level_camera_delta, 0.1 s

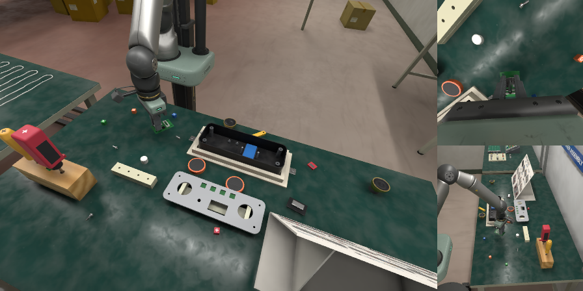R -183 490 506, 0 100 0, -60 0 80, 17. Base. Camera 550, 5 76 65, 100 -6 0

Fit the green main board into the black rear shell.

R540473489501489500483
